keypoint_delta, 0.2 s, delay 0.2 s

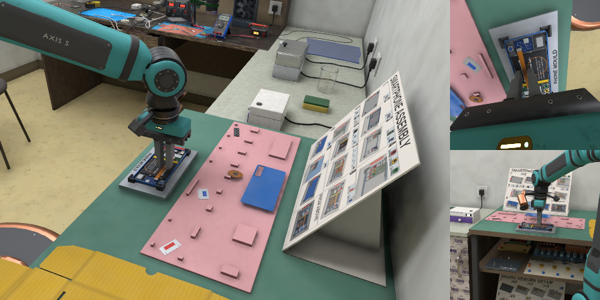R -101 483 659, 0 100 1, -95 0 30, 12. Camera 523, 5 55 83, 100 -9 0

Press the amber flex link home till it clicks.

R501500503534500477467500523
